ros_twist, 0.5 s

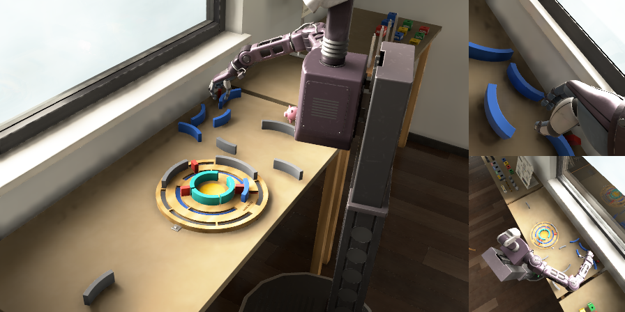R 492 -436 875, 0 0 -100, 99 12 0, 29, tips 12 19 105, 20 60 106, 5 60 106, -8 34 55, -18 33 50. Base. Camera -62 1299 1847, 22 -79 -56, -96 -29 3

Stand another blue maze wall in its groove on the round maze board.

twist: {linear: {x: 0.020, y: -0.163, z: -0.026}, angular: {x: 0.00, y: 0.00, z: -0.59}}
gripper: {position: 0.029}
thumb: {thumb_x: 0.000, thumb_y: 0.000, thumb_z: 0.000}
index: {index_x: 0.000, index_y: 0.000, index_z: 0.000}
middle: {middle_x: 0.000, middle_y: 0.000, middle_z: 0.000}
ring: {ring_x: 0.000, ring_y: 0.000, ring_z: 0.000}
little: {little_x: 0.000, little_y: 0.000, little_z: 0.000}
cmd_vel: {linear: {x: 0.000, y: 0.000}, angular: {z: 0.000}}
